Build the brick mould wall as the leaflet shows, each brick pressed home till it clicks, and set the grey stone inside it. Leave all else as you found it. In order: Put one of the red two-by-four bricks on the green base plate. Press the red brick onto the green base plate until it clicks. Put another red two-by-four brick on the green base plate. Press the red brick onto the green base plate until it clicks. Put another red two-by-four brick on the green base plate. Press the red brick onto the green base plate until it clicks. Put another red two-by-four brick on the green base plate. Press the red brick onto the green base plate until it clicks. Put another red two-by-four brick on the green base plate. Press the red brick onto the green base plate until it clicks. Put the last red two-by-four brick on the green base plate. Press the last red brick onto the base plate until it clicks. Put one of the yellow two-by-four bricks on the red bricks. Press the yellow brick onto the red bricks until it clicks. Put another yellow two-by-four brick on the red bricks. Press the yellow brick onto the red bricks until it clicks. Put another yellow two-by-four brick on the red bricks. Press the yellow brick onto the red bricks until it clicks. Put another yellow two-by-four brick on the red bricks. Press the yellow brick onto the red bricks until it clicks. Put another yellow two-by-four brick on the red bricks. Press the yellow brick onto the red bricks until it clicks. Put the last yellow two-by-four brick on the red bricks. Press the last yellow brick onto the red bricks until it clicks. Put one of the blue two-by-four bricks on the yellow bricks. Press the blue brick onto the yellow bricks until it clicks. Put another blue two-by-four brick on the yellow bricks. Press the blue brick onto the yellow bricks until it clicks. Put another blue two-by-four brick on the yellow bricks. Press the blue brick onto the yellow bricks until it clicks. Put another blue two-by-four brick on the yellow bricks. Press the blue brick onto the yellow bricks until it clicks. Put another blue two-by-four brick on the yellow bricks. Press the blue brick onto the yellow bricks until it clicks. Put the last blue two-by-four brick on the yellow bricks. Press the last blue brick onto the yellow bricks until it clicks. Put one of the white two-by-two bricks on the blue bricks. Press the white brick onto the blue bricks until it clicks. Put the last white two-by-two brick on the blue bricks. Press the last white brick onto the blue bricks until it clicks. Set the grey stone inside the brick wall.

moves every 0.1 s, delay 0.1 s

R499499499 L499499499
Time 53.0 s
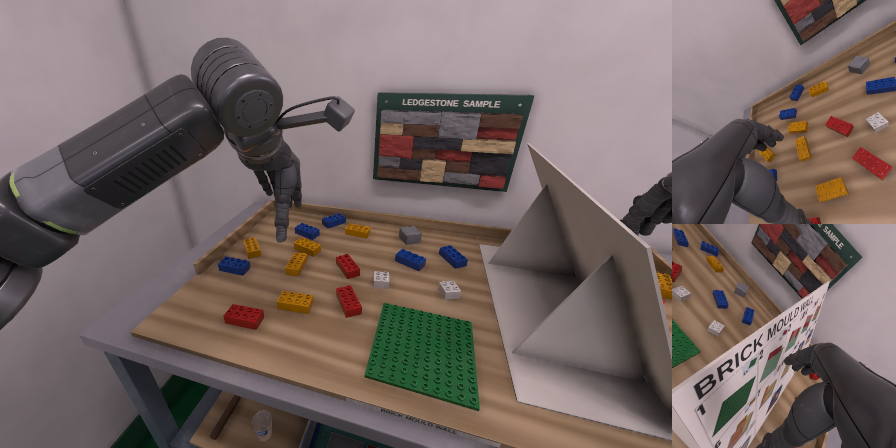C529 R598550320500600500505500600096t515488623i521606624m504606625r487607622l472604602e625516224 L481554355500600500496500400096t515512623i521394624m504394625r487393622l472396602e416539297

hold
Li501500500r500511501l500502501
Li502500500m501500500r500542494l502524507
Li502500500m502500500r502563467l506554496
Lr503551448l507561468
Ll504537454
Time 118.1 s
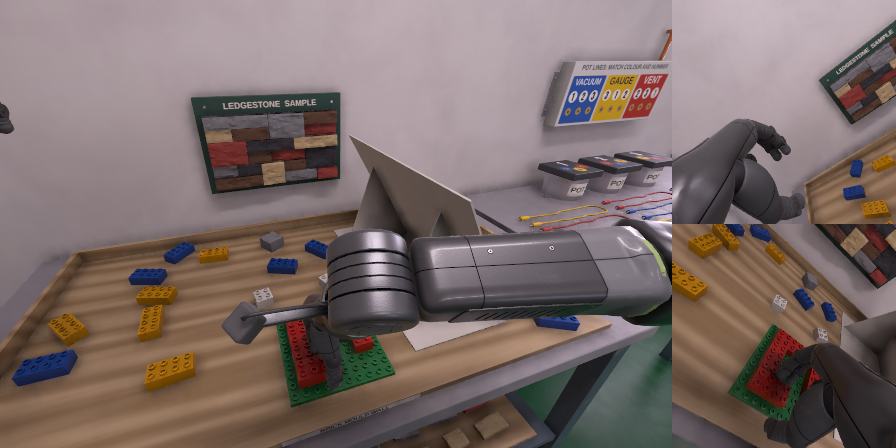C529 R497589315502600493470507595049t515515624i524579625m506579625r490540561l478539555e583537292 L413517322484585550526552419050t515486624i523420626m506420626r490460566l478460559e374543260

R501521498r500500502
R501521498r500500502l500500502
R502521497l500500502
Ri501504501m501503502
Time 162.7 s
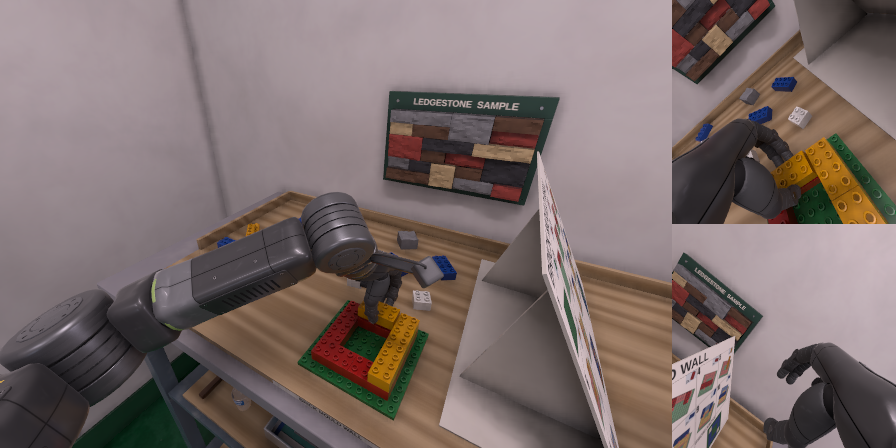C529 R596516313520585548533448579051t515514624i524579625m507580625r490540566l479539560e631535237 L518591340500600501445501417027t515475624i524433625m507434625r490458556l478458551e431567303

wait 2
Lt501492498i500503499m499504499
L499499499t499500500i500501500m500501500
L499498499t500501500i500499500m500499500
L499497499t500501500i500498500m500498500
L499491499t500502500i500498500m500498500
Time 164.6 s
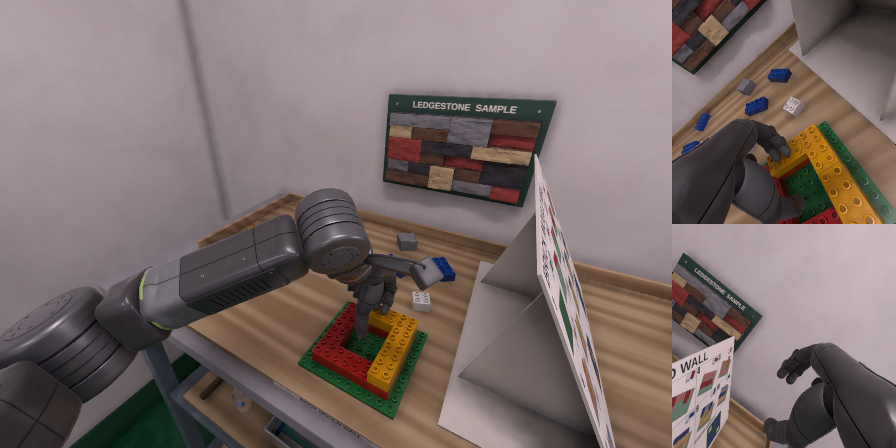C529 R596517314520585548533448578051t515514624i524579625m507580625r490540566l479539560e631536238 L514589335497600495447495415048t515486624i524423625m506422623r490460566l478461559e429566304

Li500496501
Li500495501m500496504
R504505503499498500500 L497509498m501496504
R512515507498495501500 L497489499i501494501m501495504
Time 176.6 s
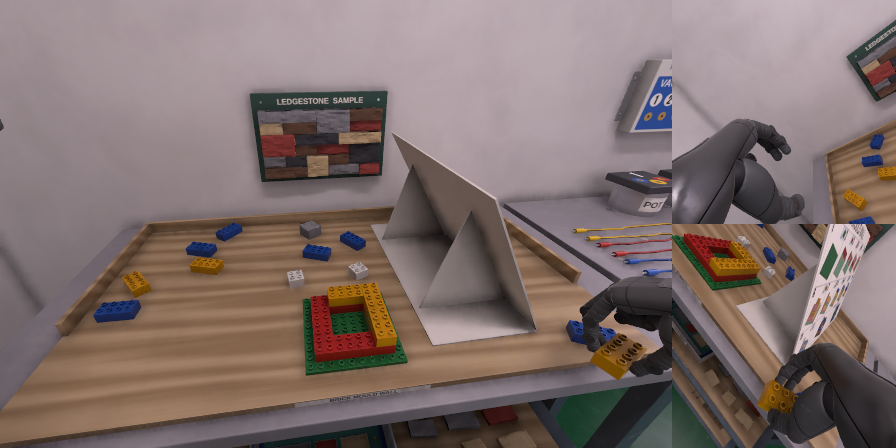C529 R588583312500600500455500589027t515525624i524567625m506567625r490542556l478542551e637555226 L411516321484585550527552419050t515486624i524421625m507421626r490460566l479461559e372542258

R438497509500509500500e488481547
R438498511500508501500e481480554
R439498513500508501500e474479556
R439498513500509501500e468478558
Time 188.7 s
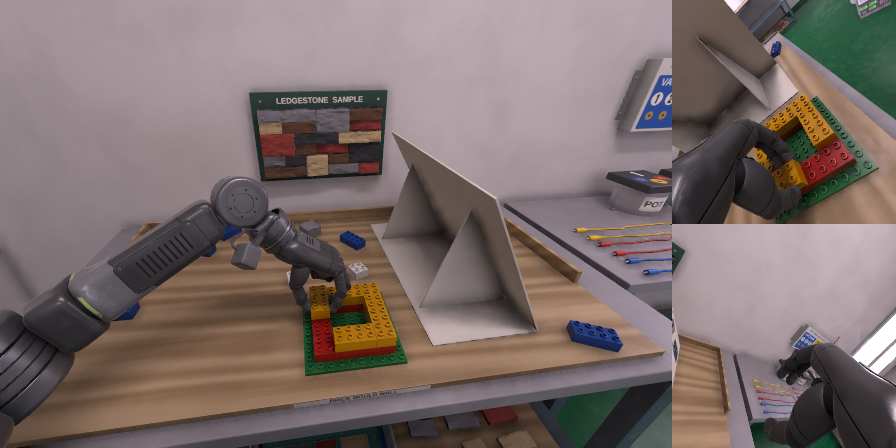C529 R597517313520585548534448578050t515514624i524579625m507579625r490540566l478539559e632534234 L494590343501600501401501488027t515476624i524435625m507435626r490457556l478458551e412569297

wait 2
L499500499
L499499499500500499500
hold
L499500499
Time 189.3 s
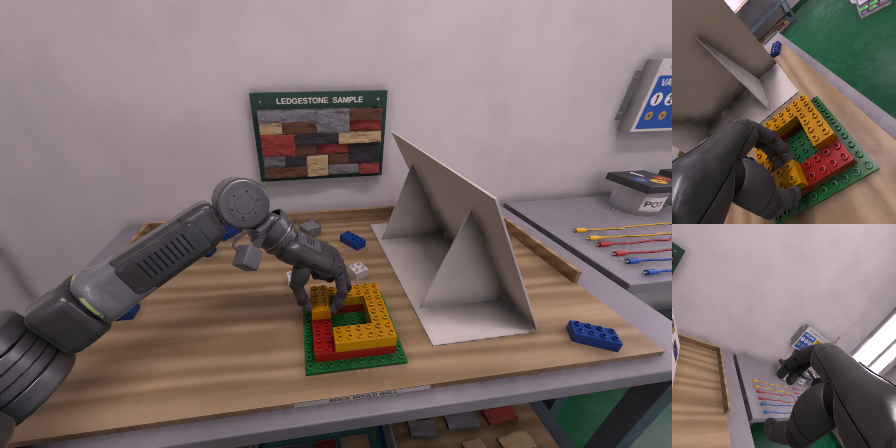C529 R597517313520585548534448578050t515514624i524579625m507579625r490540566l478539559e632534234 L494590343502600501401502487026t514476624i524435625m506435626r490457556l478458551e412569297

L499501499
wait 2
L499500499499500499500
L499499499
L498500499
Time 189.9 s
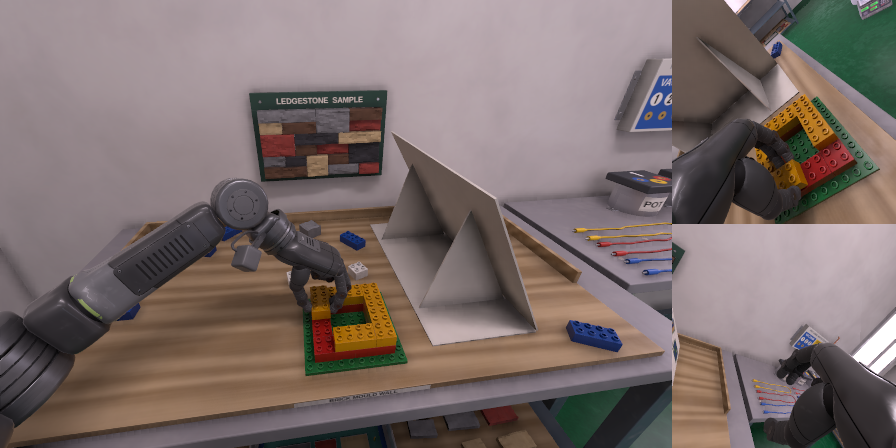C529 R597517313520585548534448578050t515514624i524579625m507579625r490540566l478539559e632534234 L494590343503600501401503487026t514476624i524435625m506435626r490457556l478458551e412569297

L498500498
hold
L500500498
hold
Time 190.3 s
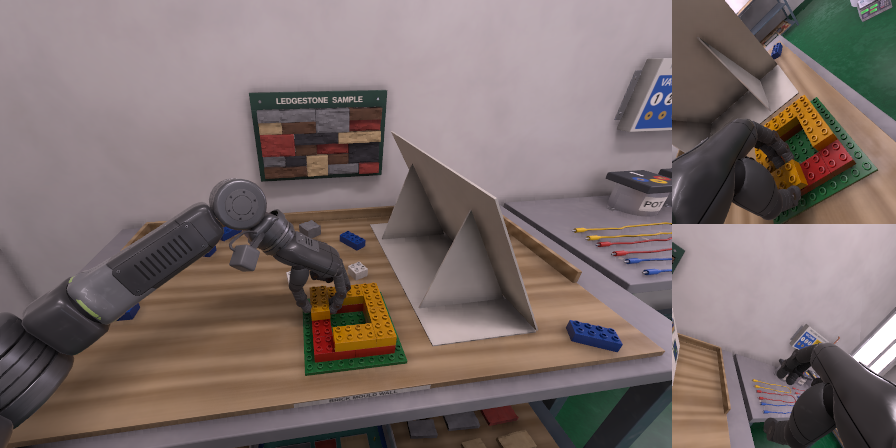C529 R597517313520585548534448578050t515514624i524579625m507579625r490540566l478539559e632534234 L494590343503600500401503487026t514476624i524435625m506435626r490457556l478458551e411569297

L501500499
L500500500
L499501500
hold
hold
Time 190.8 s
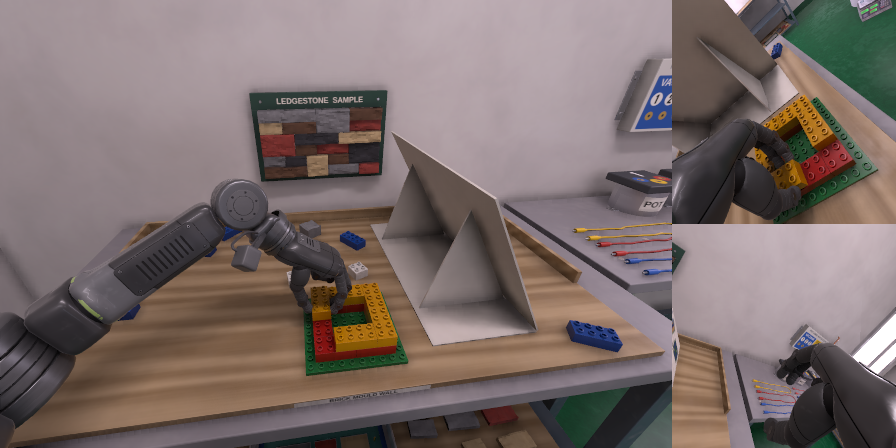C529 R597517313520585548534448578050t515514624i524579625m507579625r490540566l478539559e632534234 L494591343503600500401503487026t514476624i524435625m506435626r490457556l478458551e412569297

Lt501492498i499504499m500505498
L498500499t500501500i500501500m500501500
Li500499500m500499500
L498498499t500501500i500498500m500498500
L498492499t500501500i500497500m500498500
L498486500500500501500t500503500i500497500m500497500
L497482500500501505500t500507500i500491500m500490499r500502503l500501502
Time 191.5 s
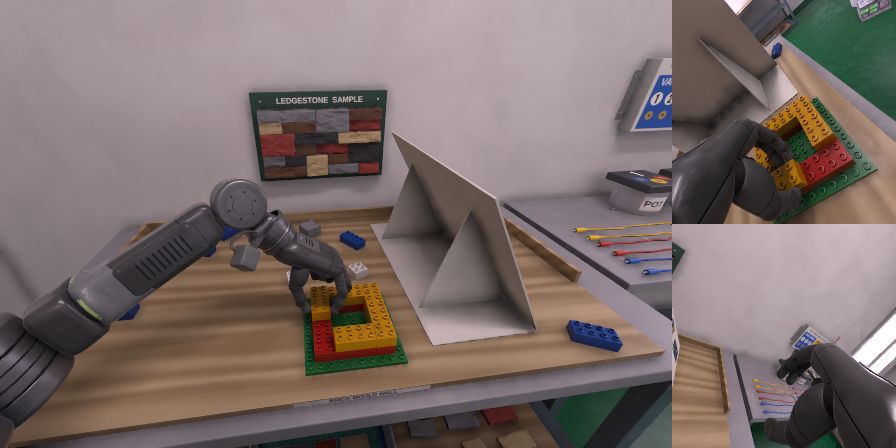C529 R597517313520585548534448578050t515514624i524579625m507579625r490540566l478539559e632534234 L494590342503600500401503487031t514479624i524432625m507432626r490457556l478458551e411569297

L494483502499501509500t500508500i500490500m500488499r500501503l500502505
L482489506499501509500t501505500i500492500m500491500r500502506l500501504
L472498510499500507500i500496500
L476510508l500500502
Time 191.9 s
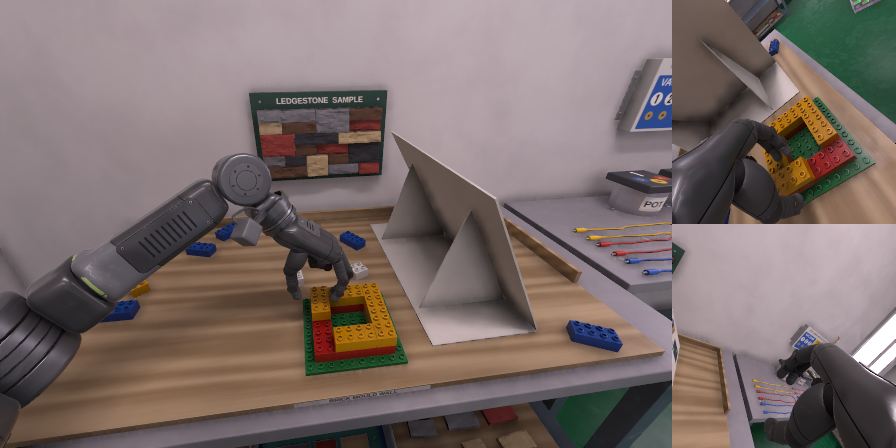C529 R597517313520585548534448578050t515514624i524579625m507579625r490540566l478539559e632534234 L492584343495600500401495488047t514485624i524423626m507422625r490458559l478460554e414563299

L489517503r500500502
L497522499r500500502
L499524499r500500502l501500502
L498524499r500500502
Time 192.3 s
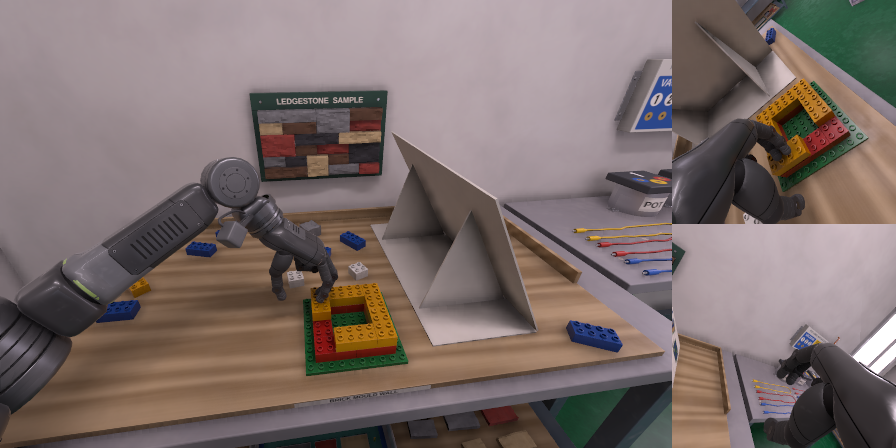C529 R597517313520585548534448578050t515514624i524579625m507579625r490540566l478539559e632534234 L485588346492600500401492488049t515486624i524422625m507421624r490459563l478460557e412565298

Lr500500502
Li500495501m500496502l500500501
Li501494501m500496503l500501501
Lm500495503
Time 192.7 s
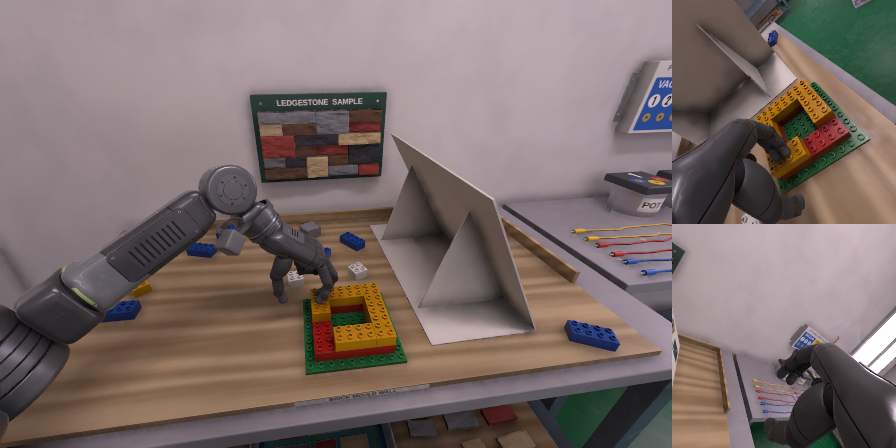C529 R597517313520585548534448578050t515514624i524579625m507579625r490540566l478539559e632534235 L485589347495600501401495488047t515486624i523424625m506423623r490459566l479460559e411567298

L497510500i501493501e503495502
L497491500m500494503
L490482502498499505500i501493501m500495503
L479483505499497503500i500497501
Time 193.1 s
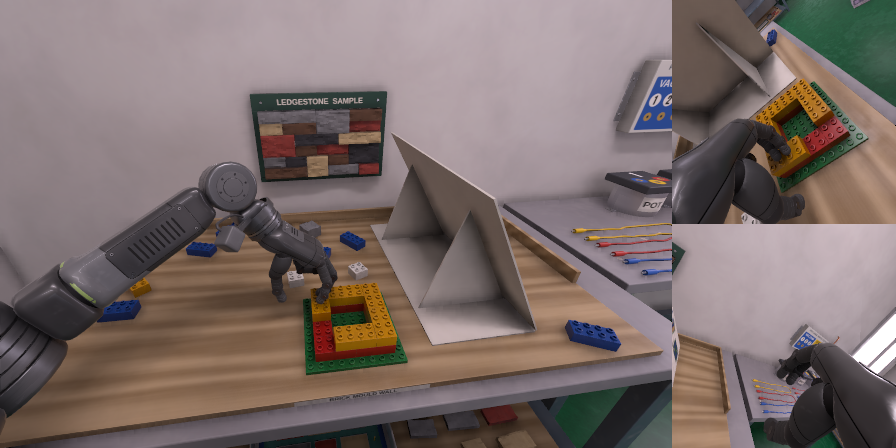C529 R597517313520585548534448578050t515514624i524579625m507579625r490540566l478539559e632534234 L485588347493600499401493488052t515486624i524419625m506420626r490459566l478461559e411565298

L463491508500494501500i500502500m500502499
L450497511501492499500i500504500m500503499
L442499515501489498500i500504499m500503499
L441500516500488498500e473499484
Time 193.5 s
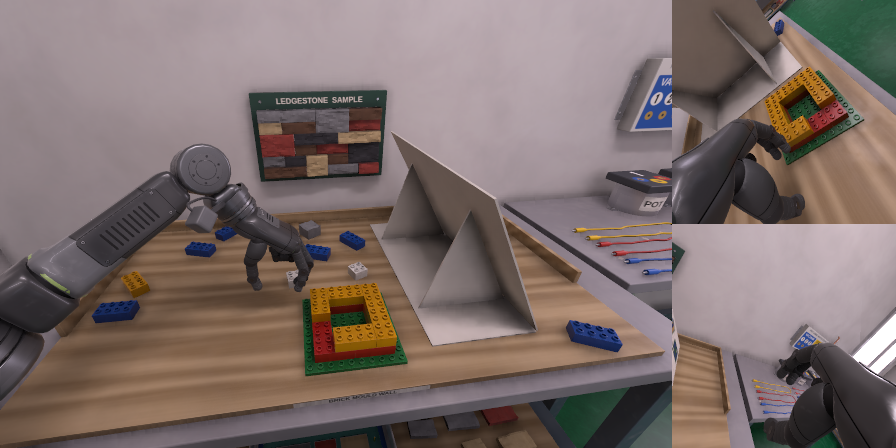C529 R596517313520585548534448578050t515514624i524579625m507579625r490540566l478539559e631534234 L472583350491600498402491481052t515486624i524419626m506419626r490459566l478461559e405562295

L442500516500487499500
L442500515501486499500
L442499515501485498500
L442500515501485498500
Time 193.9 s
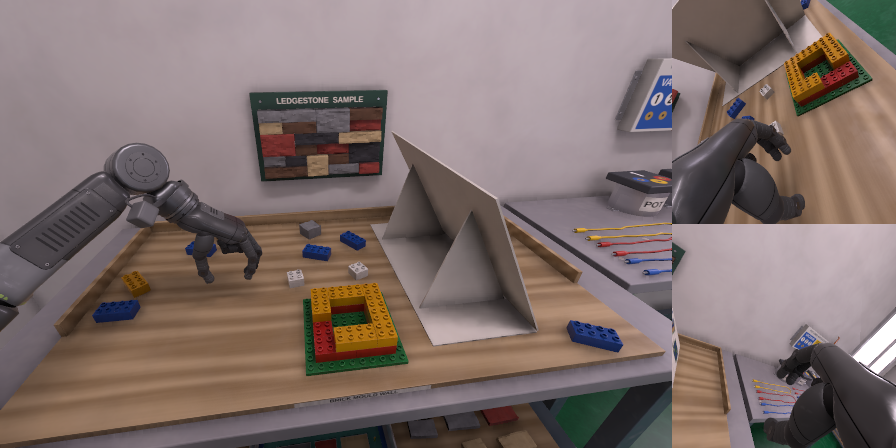C529 R597517313520585548534448578050t515514624i524579625m507579625r490540566l478539559e632534234 L449584357494600498407494464050t515486624i524421625m506420626r490459566l478461559e395562288

L442500516501485499500
L443500515501486499500e489495490
L442499515501486499500
L442499515502486499500
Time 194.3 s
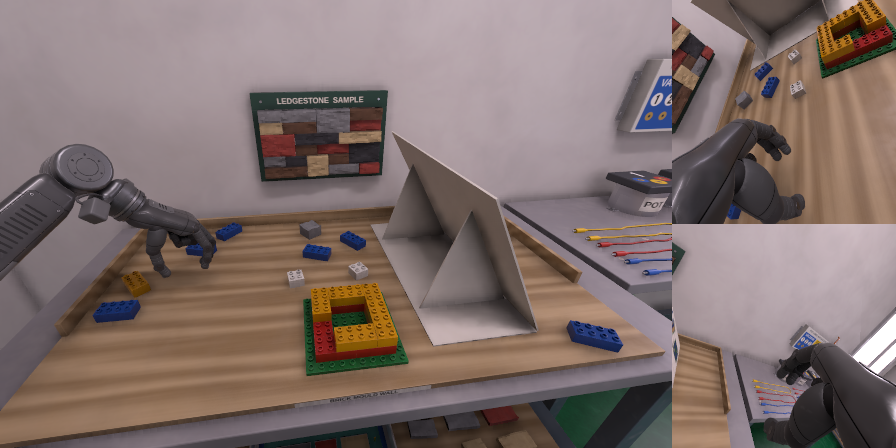C529 R597517313520585548534448578050t515514624i524579625m507579625r490540566l478539559e632534234 L426584363497600498416497445050t515486624i524421625m506420626r490459566l478461559e390562284

L443500515502487499500
L443501515502489499500
L450504513501491500500
L462508510501493500500
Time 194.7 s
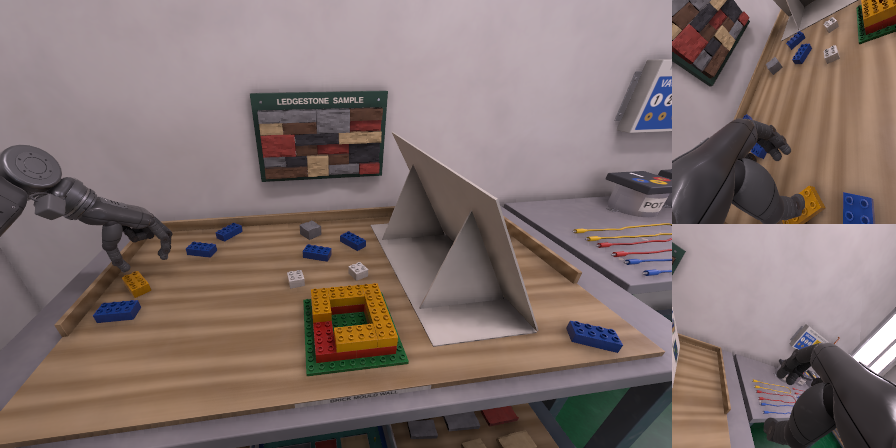C529 R597517313520585548534448578050t515514624i524579625m507579625r490540566l478539559e632534234 L402584370500600499428500431050t515486624i524421625m506420626r490459566l478461559e389559283

L479508506501496500500
L491504502
hold
L501498499500500501500
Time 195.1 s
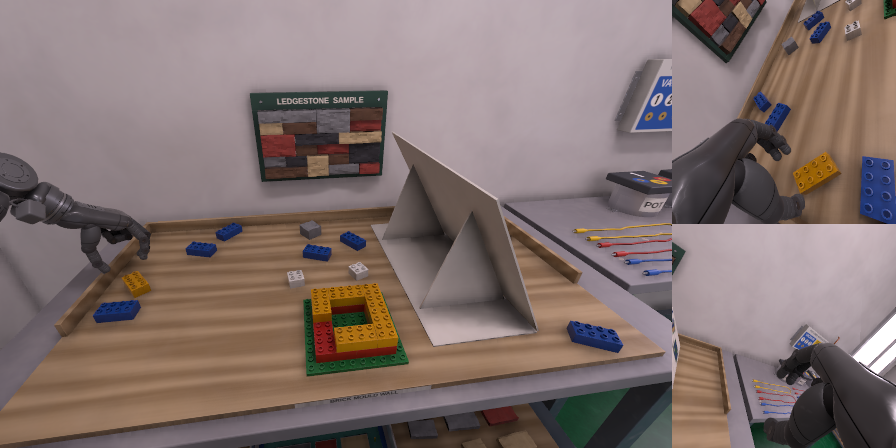C529 R597517313520585548534448578050t515514624i524579625m507579625r490540566l478539559e632534234 L391588373501600500433501426050t515486624i524421625m506420626r490459566l478461559e392558286

hold
L501501499t500498500i500503500m500503500
L502510498t500495500i500505500m500505500
L503520497m500505500
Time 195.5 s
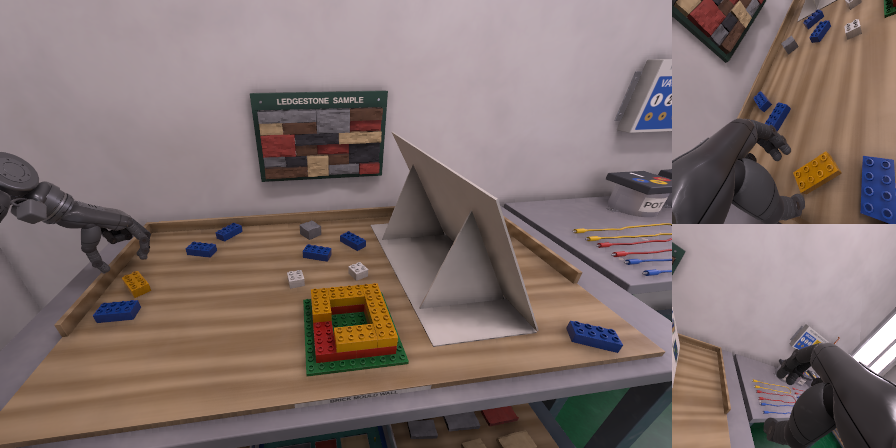C529 R597517313520585548534448578050t515514624i524579625m507579625r490540566l478539559e632534234 L391588373500600500433500426050t515486624i524421625m506421626r490459566l478461559e392558286

L503525498t500496500i500505500m500505500
L501522499t500496500i500504500m500505500
L500514499t500496500i500504500m500506500
L500505499t500496500i500504500m500506500
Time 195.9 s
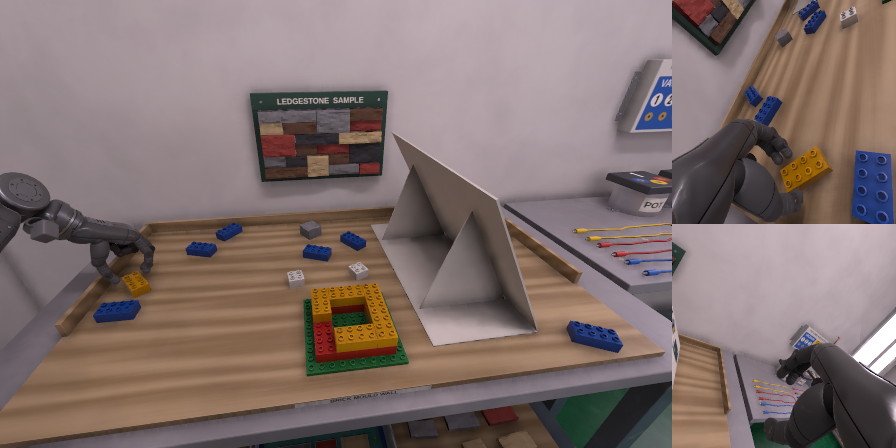C529 R597517313520585548534448578050t515514624i524579625m507579625r490540566l478539559e632534234 L392597373500600500433500426038t515481624i524428625m506428626r490459566l478461559e390563284

Lt500496500i500504500m500506500
Lt500496500i500504500m500506500
Lt499500500i500504500m500501499
L500497499i500505500
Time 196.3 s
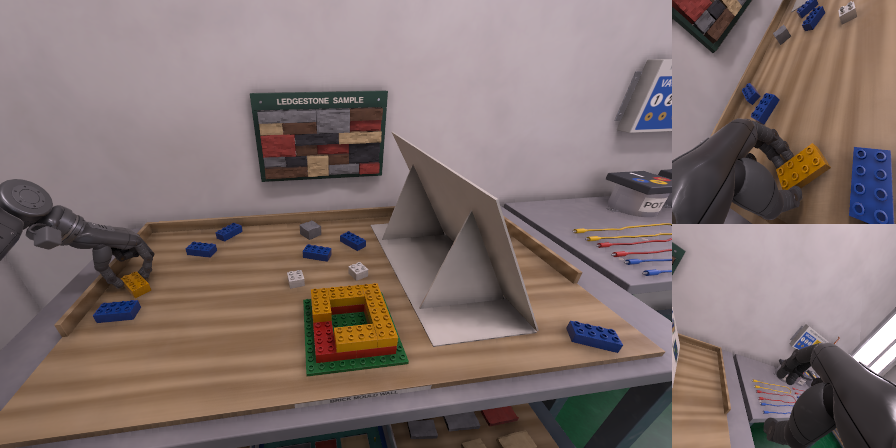C529 R597517313520585548534448578050t515514624i524579625m507579625r490540566l478539559e632534234 L392598373500600500433500426029t516477625i524432625m506434626r490459566l478461559e390564284

L500484499t500494499i499501500m500504499e501489501
L504469498t501486497i499502499m500507498r500500498l501499498
L520461492500502501500t502481495i499504498m500509497r500500497
L538465485500506501500t502482496i499507498l501499497
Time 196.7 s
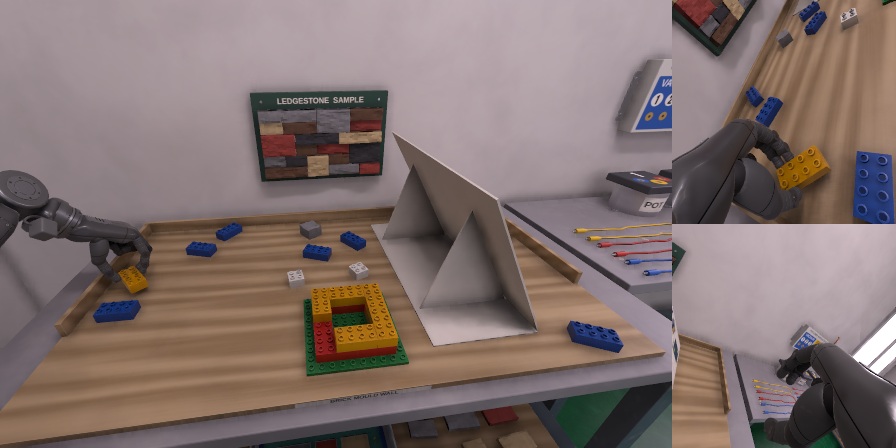C529 R597517313520585548534448578050t515514624i524579625m507579625r490540566l478539559e632534234 L392593373500600500433500426028t515477625i524434625m506435626r490459566l478461559e390561284

L553477480500509500500m500510496r500500497
L559489478500510499500t501484496r500500497l500500498
L562497477499512499500l500500498e495507494
L562498477499513500500r500500497l500500498
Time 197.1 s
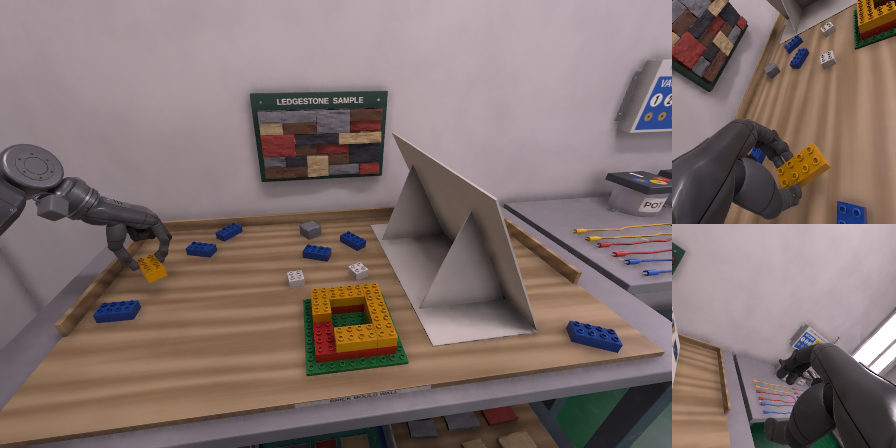C529 R597517313520585548534448578050t515514624i524579625m507579625r490540566l478539559e632534234 L408583367499600500426499432027t516476624i524434625m507435625r490459562l479460556e386561281

L563498476500514500500
L562498477500514499500r500499497l500499498
L562498477500514499500
L561498477499514499500e514502513
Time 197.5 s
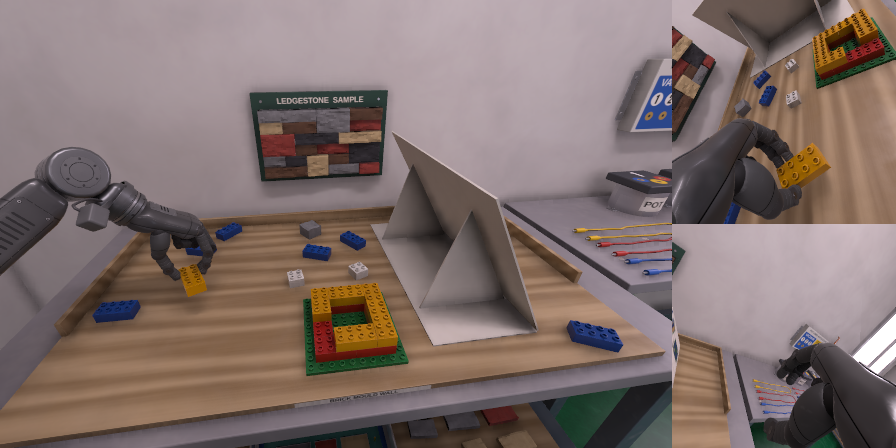C529 R597517313520585548534448578050t515514624i524579625m507579625r490540566l478539559e632534234 L433582358499600500415499447027t516476624i523434625m507435625r490459559l479460554e387563281

L562498477499515499500r500499498l500499498e517500515
L561497477500514499500
L562497477500513500500
L562498477500513500500
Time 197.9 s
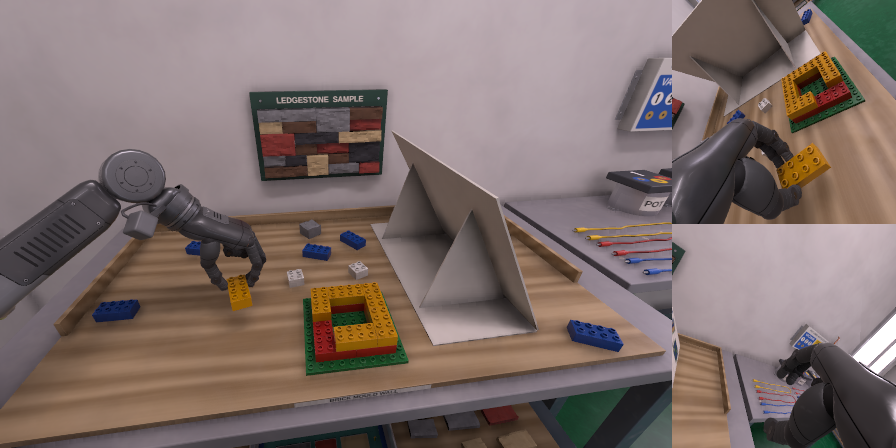C529 R597517313520585548534448578050t515514624i524579625m507579625r490540566l478539559e632534234 L461582347499600500406499467027t516476624i523434625m507435625r490458556l478458551e394564287

L561499477500512500500
L558500478500511499500e530499517
L547504482500508499500
L532507487500505499500
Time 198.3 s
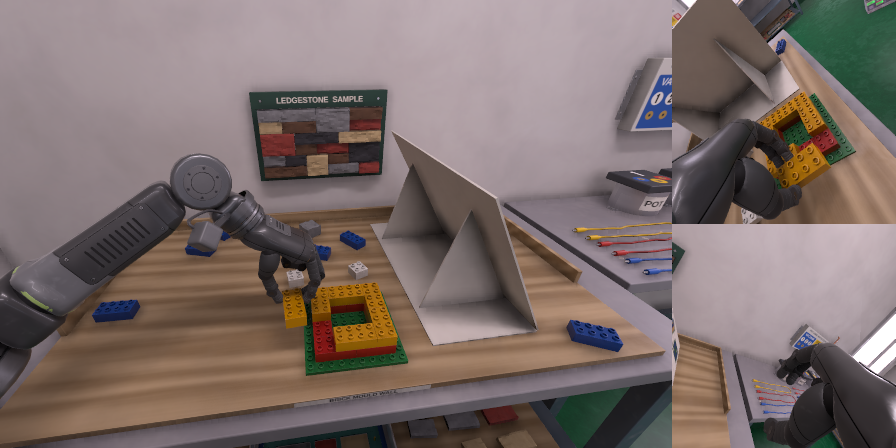C529 R597517313520585548534448578050t515514624i524579625m507579625r490540566l478539559e632534234 L486582338499600500401499483027t516476624i523434625m507435625r490458556l478458551e406564295

L515507493
L504502497500501500500
hold
hold
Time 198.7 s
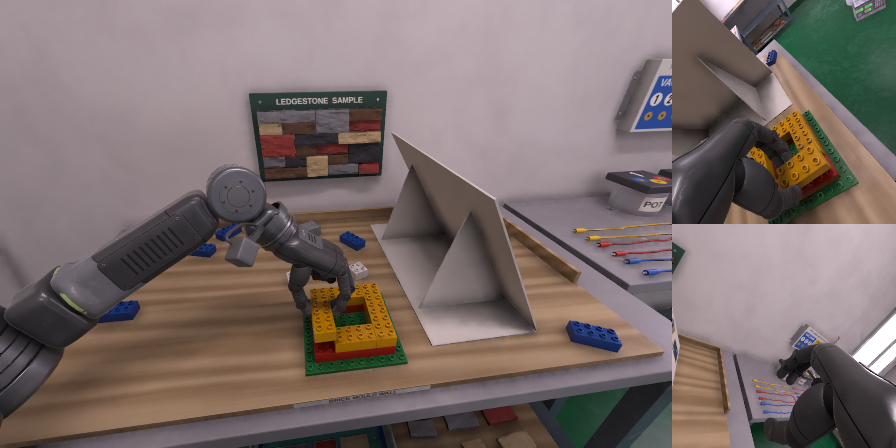C529 R596517313520585548534448578050t515514624i524579625m507579625r490540566l478539559e632534234 L495585335499600500401499488027t516476624i523434625m507435625r490458556l478458551e410565297

L499499499
L499504499500501498500
L498512499500504497500
L497516499500504497500
L498513500500503498500
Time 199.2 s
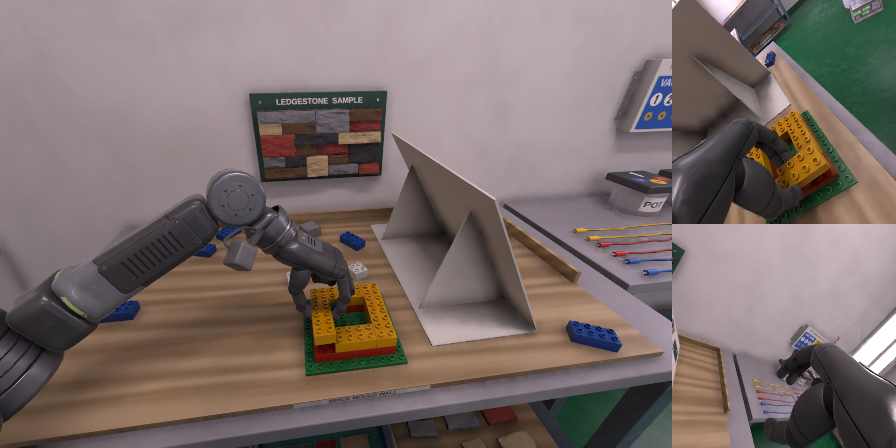C529 R597517313520585548534448578050t515514624i524579625m507579625r490540566l478539559e632534234 L494587335501600500400501490027t516476624i523434625m507435625r490458556l478458551e410567297

L500507500
L501504501
hold
L500501500
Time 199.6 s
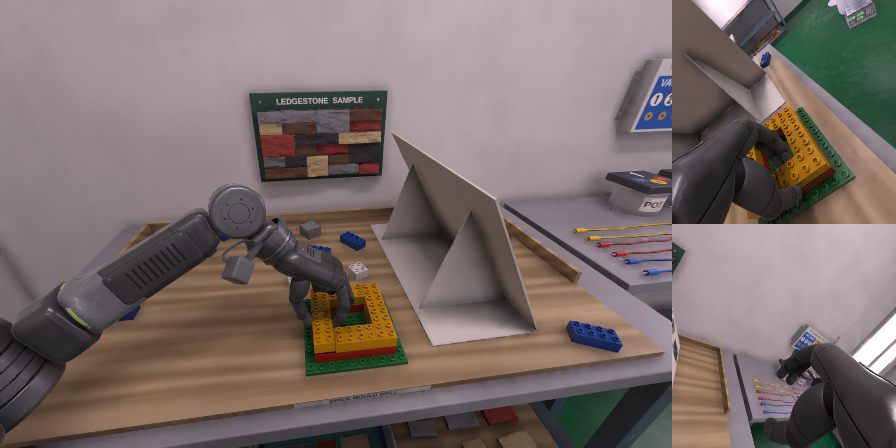C529 R597517313520585548534448578050t515514624i524579625m507579625r490540566l478539559e632534234 L495591336503600499400503493027t516476624i523434625m507435625r490458556l478458551e410570296

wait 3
L499499500t500492498i500503499m499505498
Lt500499500i500500501m500501500
Lt500501500i500499500m500499500
L499497499t500501500i500498500m500498500
L499492499t500502500i500498500m500498500
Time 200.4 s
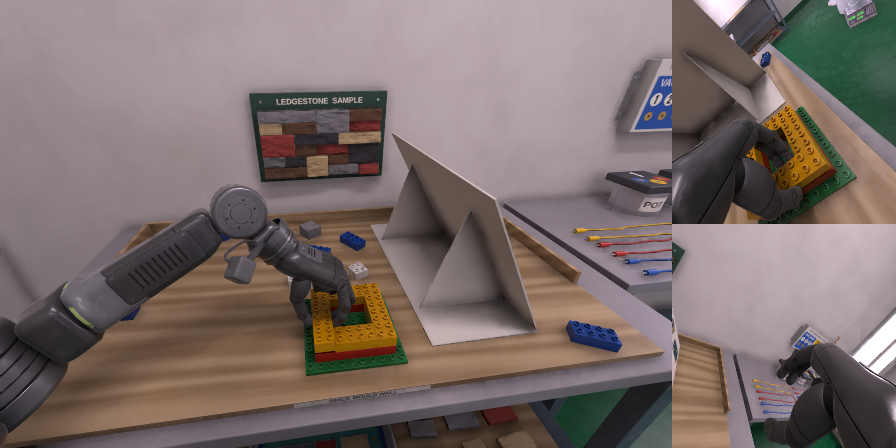C529 R597517313520585548534448578050t515514624i524579625m507579625r490540566l478539559e632534234 L495591336503600499400502493029t516477624i524433626m506434626r490458556l478458551e410570296

L498485498500500501500t500502500i500497500m500497500
L497482497500498505500t500507500i500491500m500490500r500500503l501502502
L494483494500496509500t499507500i500490500m500489500r500501504l501503503
L484490487500496509500r500503505l500502505
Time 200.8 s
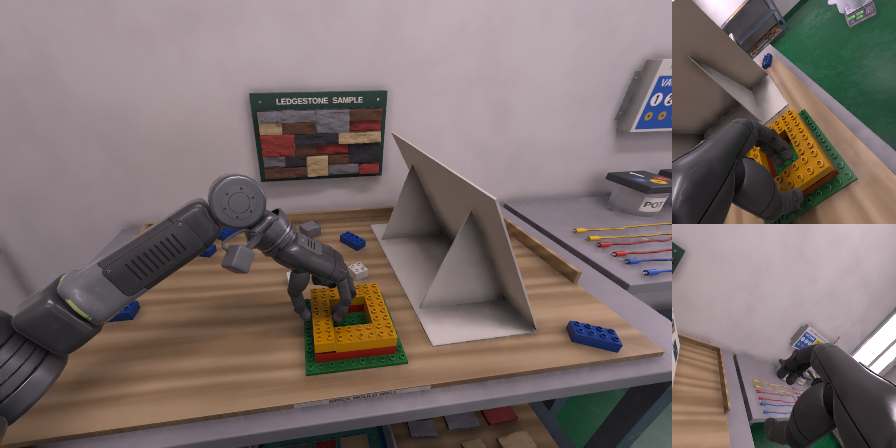C529 R597517313520585548534448578050t515514624i524579625m507579625r490540566l478539559e632534234 L494587336500600499400500492037t516481624i524429626m507429626r490458557l478459551e411567297

L475498481500498506500r500501506
L478510485500499503500l500500502
L490517494r500499503l501500502e490506494
L498522499r500500502
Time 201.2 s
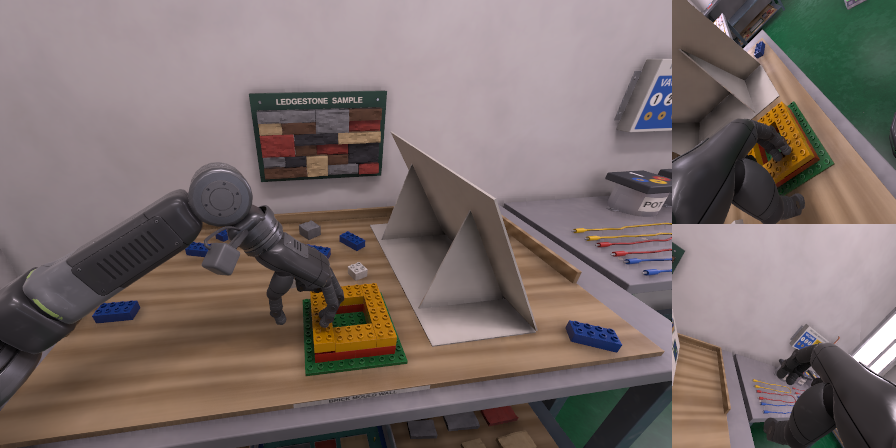C529 R596517313520585548534448578050t515514624i524579625m507579625r490540566l478539559e632534234 L487586330491600500401491488050t515486624i524421626m507421626r490460564l478461556e405565295

L500524500m500498501l500500502
L499523500i500497500m500495503l500500502
Li500494501m500493504
Li501493501m500492505
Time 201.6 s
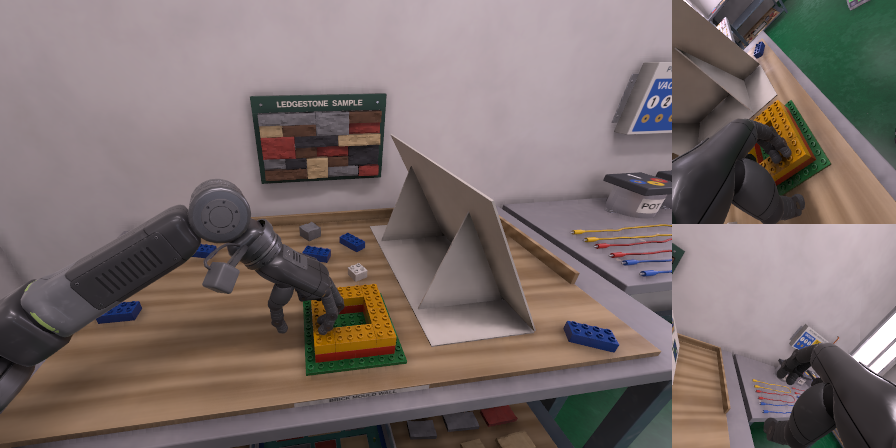C529 R597517313520585548534448578050t515514624i524579625m507579625r490540566l478539559e632535235 L488589332494600501401494488046t515486624i523425625m506426622r491460566l479461558e404567295

Li501492501m500490506
Li501491501m501490506
L496509500497500505500i501491501m501489507
L496490500i501490501m501488507
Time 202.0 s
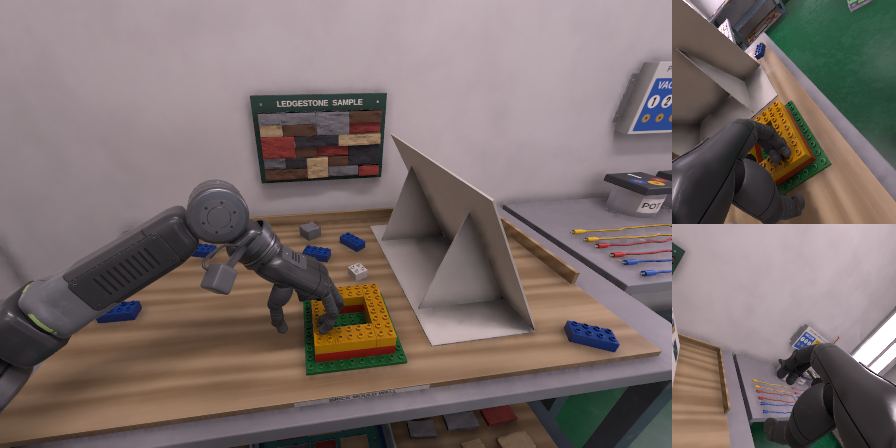C529 R597517313520585548534448578050t515514624i524579625m507579625r490540566l478539559e632534235 L488589331495600502401495488046t515486624i523425625m506425622r491460566l479461559e404567295

L490482502497498504500m501488506
L479485505499493502500i500499500m500492503
L465492506500487500500i499505500m500504498
L453498507500482499500m499507497
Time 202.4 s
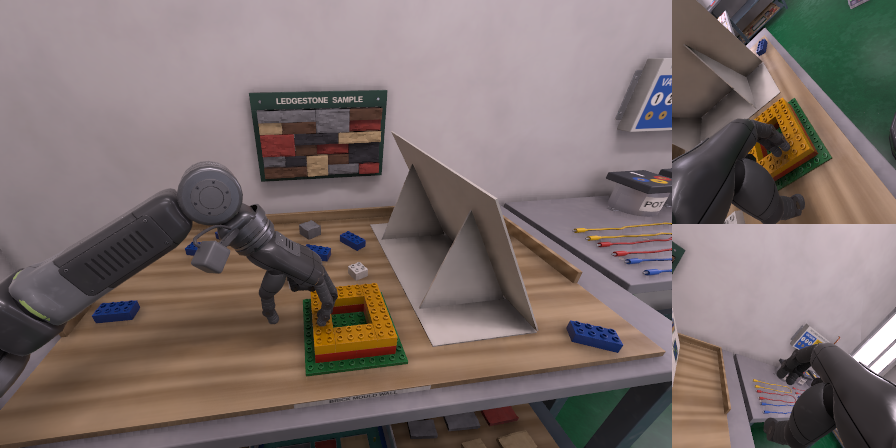C529 R597517313520585548534448579050t515514624i524579625m507579625r490540566l478539559e631534233 L483584331491600499402491484057t515486624i524415626m507413629r491460566l479461559e403564293

L449499509500478499500m500507497e464498474
L449500511501476499500
L451499511501474499500
L452499510501474499500
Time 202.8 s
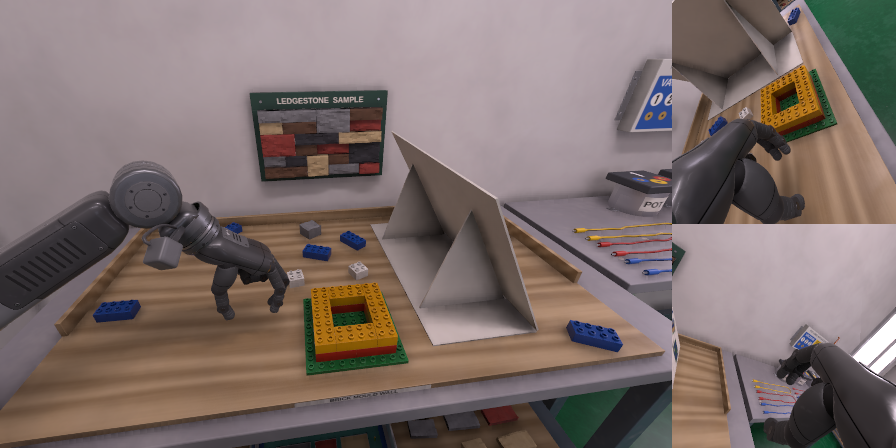C529 R597517313520585548534448578050t515514624i524579625m507579625r490540566l478539559e632534234 L464583335493600497410493457051t515486624i523420626m506420626r491460566l479461559e390563284

L453499509501474499500
L454500509501474499500
L455500509501474499500
L454500509501473499500
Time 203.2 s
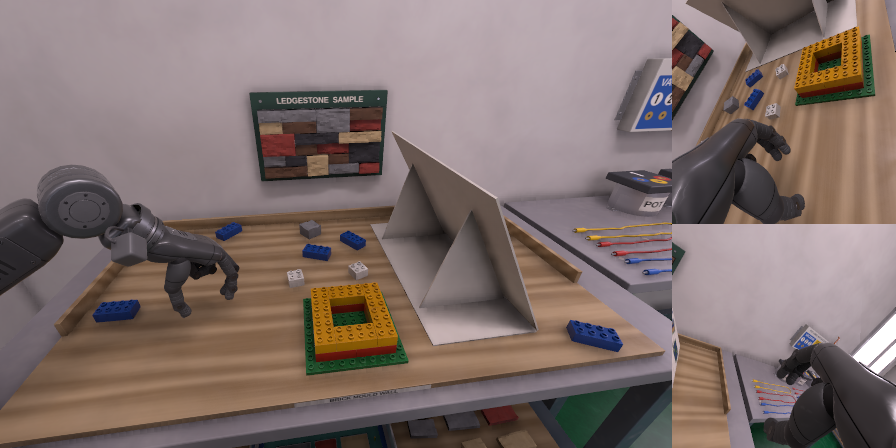C529 R597517313520585548534448578050t515514624i524579625m507579625r490540566l478539559e632534234 L446583339497600496431495427051t515486624i523420626m507421625r491460566l479461559e380563273

L454500509502473499500e486495479
L454500509502473500500e487495479
L453499509502474500500
L452500509501475500500
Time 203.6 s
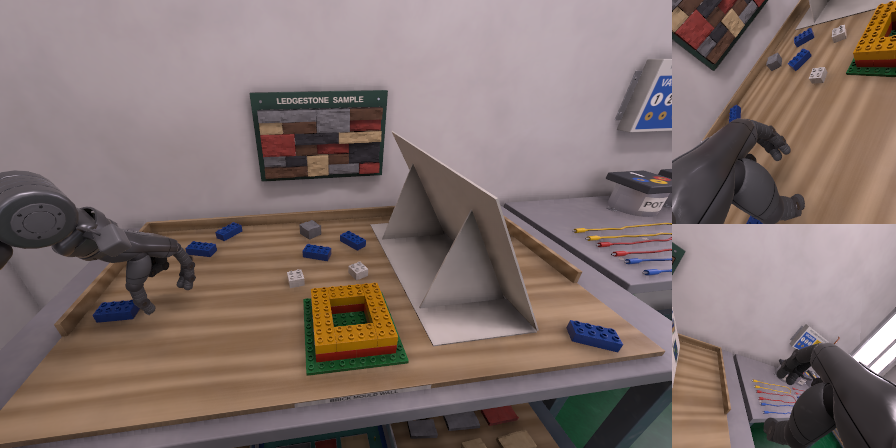C529 R597517313520585548534448578050t515514624i524579625m507579625r490540566l478539559e632534234 L427584344499600497463497407051t515486624i523420626m507421625r491460566l479461559e374562264

L450500510501476500500
L449501510502476500500
L454504509502480500500
L465508506501485500500
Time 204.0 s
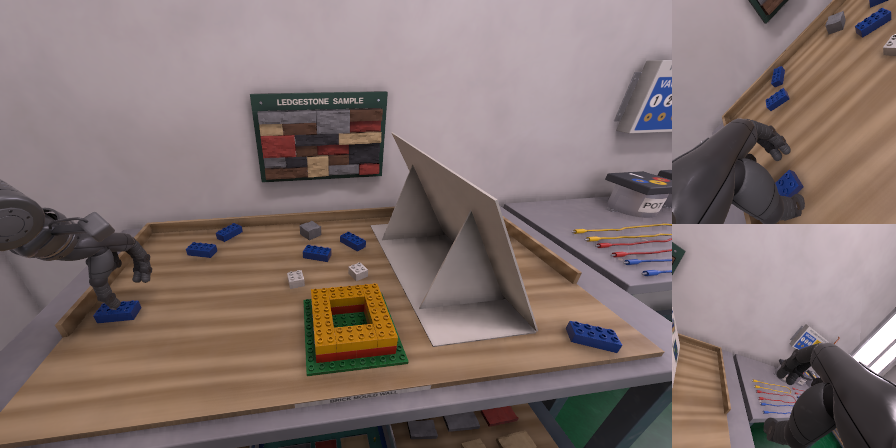C529 R597517313520585548534448578050t515514624i524579625m507579625r490540566l478539559e632534234 L407585348501600499497499400051t515486624i523420626m507421625r491460566l479461559e371562259

L479508504501491501500
L491504501
hold
hold
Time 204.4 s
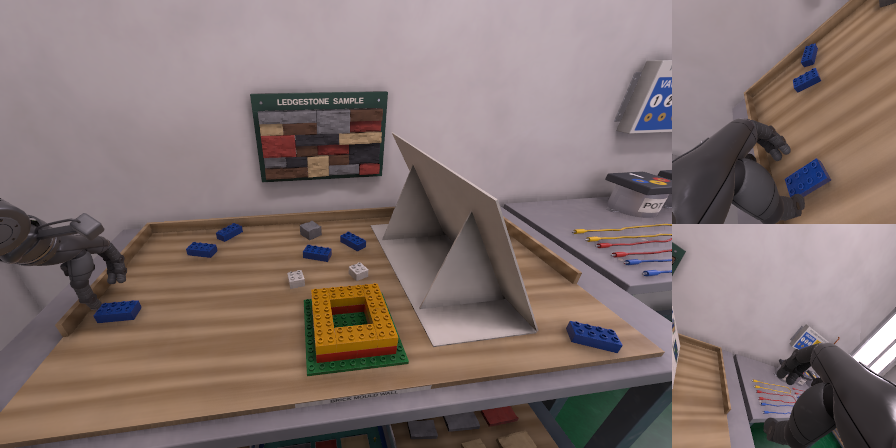C529 R597517313520585548534448578050t515514624i524579625m507579625r490540566l478539559e632534234 L397588351500600500512500401051t515486624i523420626m507421625r491460566l479461559e370563257

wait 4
L501499500
hold
hold
hold
L502510499t500496500i500505500m500505500
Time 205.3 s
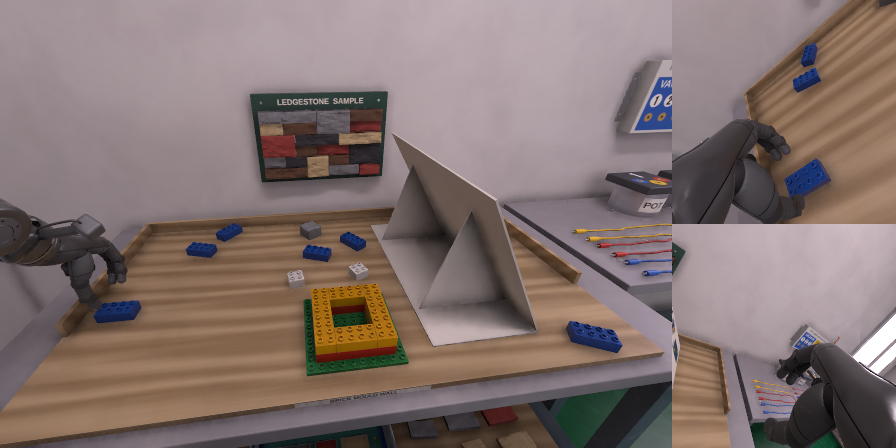C529 R597517313520585548534448578050t515514624i524579625m507579625r490540566l478539559e632534234 L397588351500600500512500401051t515486624i523420626m507421625r491460566l479461559e370563257

L502522499499499500500
L502527499t500496500i500505500m500505500
L500522499t500496500i500506500m500505500
L500513499t500496500i500506500m500505500
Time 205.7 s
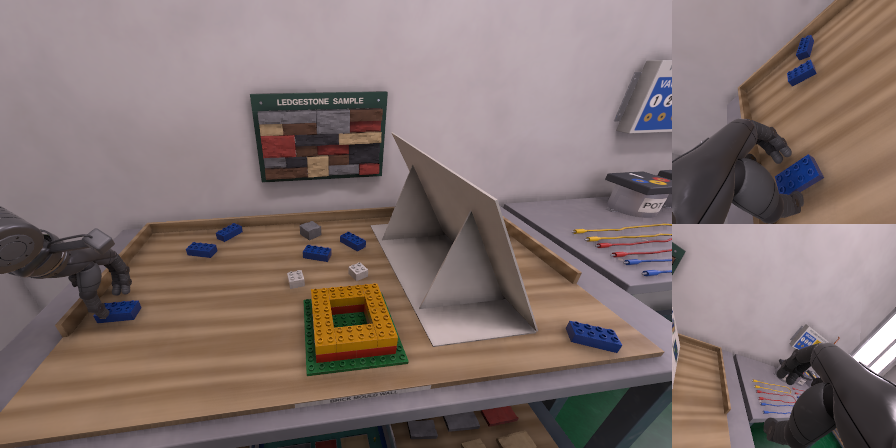C529 R597517313520585548534448578050t515514624i524579625m507579625r490540566l478539559e632534234 L398595351500600499513499401043t515483624i523425626m507426625r491460566l479461559e370564256

L500505499t500496500i500506500m500505500
Lt500496500i500506500m500505500
Lt500495500i500506500m500505500
L500500499t500495500i500506500m500505500
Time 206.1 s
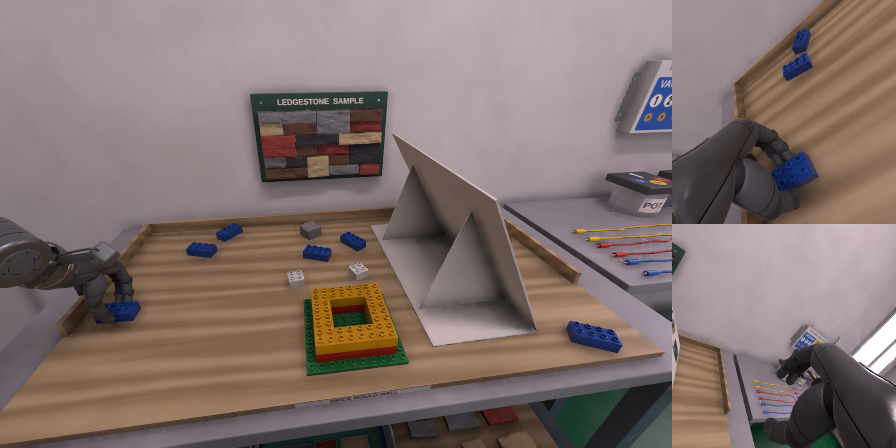C529 R597517313520585548534448578050t515514624i524579625m507579625r490540566l478539559e632534234 L398598351500600499513499401031t515478625i523432626m507432625r491460566l479461559e369565256

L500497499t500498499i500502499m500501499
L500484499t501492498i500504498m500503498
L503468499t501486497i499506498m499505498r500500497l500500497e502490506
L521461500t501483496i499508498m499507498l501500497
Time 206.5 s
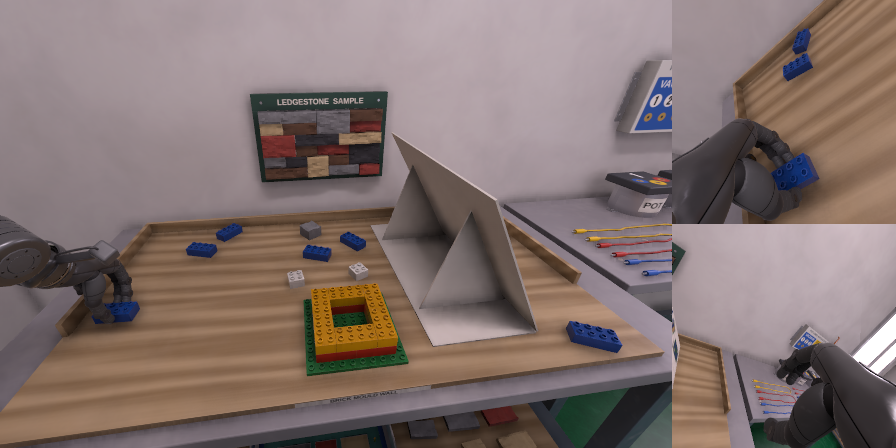C529 R597517313520585548534448578050t515514624i524579625m507579625r490540566l478539559e632534234 L398597351500600499513499401028t515478624i524435625m507434625r491460566l479461559e370565256

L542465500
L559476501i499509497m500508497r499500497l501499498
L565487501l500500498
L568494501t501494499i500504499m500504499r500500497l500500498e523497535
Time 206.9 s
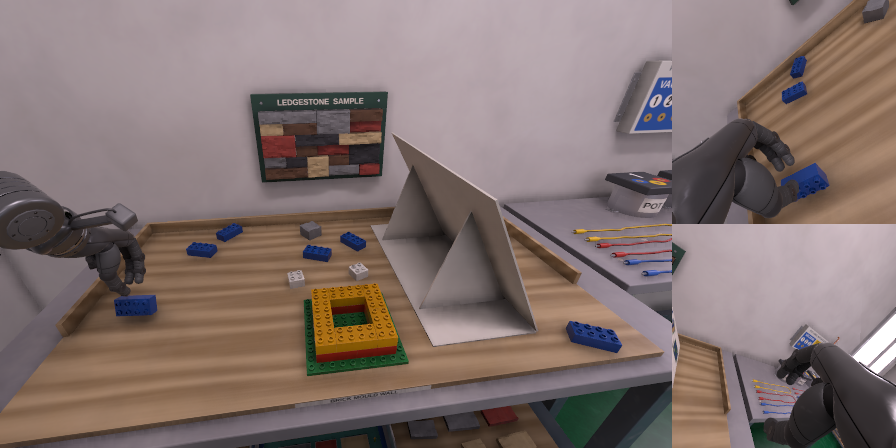C529 R597517313520585548534448578050t515514624i524579625m507579625r490540566l478539559e632534234 L412584351500600500512500401010t516465622i523441624m506439623r490460562l479461556e374562265

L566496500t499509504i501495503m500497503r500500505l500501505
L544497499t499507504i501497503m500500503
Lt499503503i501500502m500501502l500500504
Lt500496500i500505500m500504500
